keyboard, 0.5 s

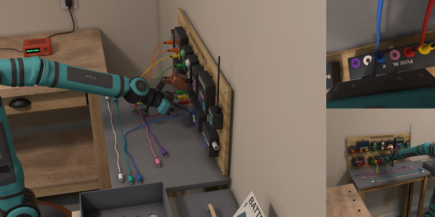R 55 1020 1633, 83 54 15, -17 0 98, 22. Camera 1088, -2 52 85, 100 3 0

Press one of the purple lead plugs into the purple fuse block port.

> a47 r22 s22 e9 j1 x3
